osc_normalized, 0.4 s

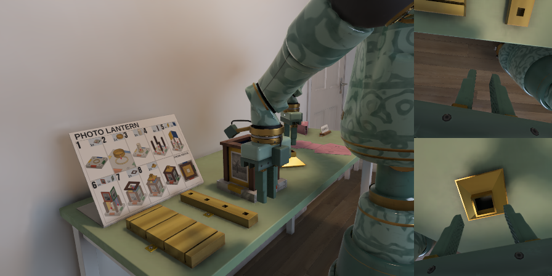R 324 -278 105, 0 0 -100, 47 -88 0, 62. L 300 326 131, 0 -1 -100, -44 -90 1, 22. Base. Camera 187 888 394, 39 -89 -23, -92 -39 -5

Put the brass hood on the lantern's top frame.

[0.003, -0.006, -0.103, 0.000, 0.000, 0.000, -0.13, 0.000, 0.000, 0.000, 0.000, 0.000, 0.000, 0.60, 0.000, 0.000, 0.000]
